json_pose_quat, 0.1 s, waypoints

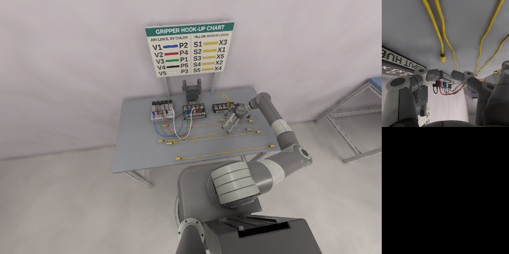R 566 -202 899, 14 67 -73, -93 34 14, 24, tips 0 -25 158, 30 125 157, 0 22 160, -30 125 157. Base. Camera 7 146 1762, 51 -8 -86, -15 -99 0
{"arm": {"position": [0.566, -0.202, 0.899], "rotation": [0.261, -0.513, 0.774, 0.263], "gripper": 0.024, "thumb": [0.000, -0.025, 0.158], "index": [0.030, 0.125, 0.157], "middle": [0.000, 0.022, 0.160], "ring": [-0.030, 0.125, 0.157]}, "base": [0.000, 0.000, 0.000]}

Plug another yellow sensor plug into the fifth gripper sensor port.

{"arm": {"position": [0.566, -0.203, 0.879], "rotation": [0.263, -0.512, 0.775, 0.260], "thumb": [0.000, -0.026, 0.158], "index": [0.030, 0.123, 0.158], "middle": [0.000, 0.023, 0.160], "ring": [-0.030, 0.124, 0.157]}}
